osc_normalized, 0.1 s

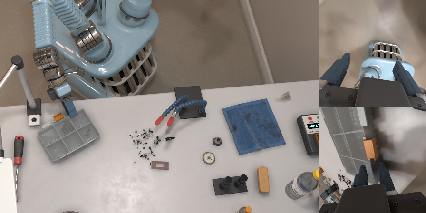R 307 -568 34, 61 -21 -77, -72 26 -64, 26. L 425 202 126, 0 0 -100, 0 -100 0, 94. Camera 825 -997 1429, -18 42 -89, 80 59 11

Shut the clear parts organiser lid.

[-0.029, 0.008, 0.081, -0.001, -0.004, 0.000, 0.35, 0.000, 0.000, 0.000, 0.000, 0.000, 0.000, -1.00]
